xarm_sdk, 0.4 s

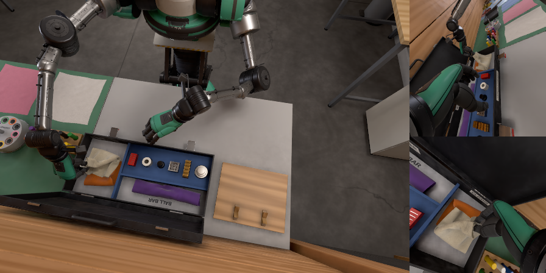R 677 -274 902, -34 4 -94, 94 -3 -35, 0, tips 15 41 125, 18 53 126, 6 45 62, -10 43 56, -22 42 51. L 533 9 999, 6 -13 -99, -39 91 -15, 69, tips 15 -5 125, 21 -89 126, 4 -89 125, -13 -90 122, -28 -92 108. Base. Camera 789 183 1687, -35 -3 -94, -12 99 1
right.set_servo_cartesian([677.2, -274.0, 901.6, -159.8, -1.2, 87.5])
right.set_gripper_position(0)
right.move_thumb(15.2, 40.9, 125.1)
right.move_index(18.4, 53.3, 126.3)
right.move_middle(6.2, 45.0, 62.5)
right.move_ring(-10.0, 43.3, 55.8)
right.move_little(-21.8, 41.5, 50.7)
left.set_servo_cartesian([533.3, 9.1, 998.9, -171.5, 0.4, -156.8])
left.set_gripper_position(614)
left.move_thumb(14.5, -5.0, 124.5)
left.move_index(21.2, -89.3, 125.8)
left.move_middle(3.7, -89.5, 125.0)
left.move_ring(-13.0, -89.9, 121.8)
left.move_little(-27.9, -91.5, 108.3)
base.move(0.0, 0.0, 0.0)

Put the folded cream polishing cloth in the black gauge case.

right.set_servo_cartesian([687.2, -274.7, 885.4, -164.1, 2.0, 87.5])
right.move_thumb(16.2, 55.7, 119.5)
right.move_index(19.3, 37.9, 120.5)
right.move_middle(6.2, 44.8, 63.1)
right.move_ring(-10.1, 43.5, 55.6)
right.move_little(-21.3, 41.1, 51.4)
left.set_servo_cartesian([533.0, 9.1, 999.1, -171.5, 0.4, -156.8])
left.set_gripper_position(618)
left.move_thumb(14.6, -4.7, 124.5)
left.move_index(21.1, -89.5, 125.8)
left.move_middle(3.7, -89.6, 125.1)
left.move_ring(-13.0, -90.0, 121.8)
left.move_little(-27.9, -91.8, 108.9)
